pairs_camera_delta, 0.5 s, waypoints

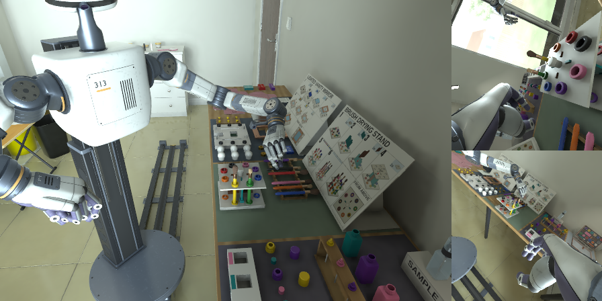R -309 135 576, -6 77 64, 93 -19 31, 33, tips 16 23 124, 24 71 125, 6 71 125, -10 40 66, -21 39 59. L 185 49 986, 33 95 -2, 53 -16 84, 9, tips 15 -30 125, 15 -64 125, 6 -44 74, -10 -40 66, -21 -39 60. Base. Camera 680, -1 -86 -51

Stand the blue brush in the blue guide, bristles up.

R: position x=+0 y=+0 z=+0 rotation rx=+0.1 ry=+0.0 rz=+0.0 grip=+1 index index_x=+0 index_y=+0 index_z=+0 middle middle_x=+0 middle_y=+0 middle_z=+0 ring ring_x=+0 ring_y=+0 ring_z=+0 little little_x=+0 little_y=+0 little_z=+0 | L: position x=+103 y=+35 z=+17 rotation rx=+15.9 ry=-27.1 rz=+11.3 grip=-1 thumb thumb_x=+0 thumb_y=+1 thumb_z=-1 index index_x=+0 index_y=+0 index_z=+0 middle middle_x=+0 middle_y=+0 middle_z=+0 little little_x=+0 little_y=+0 little_z=+0 | base forward=+0 left=+0 turn_left=+0.0
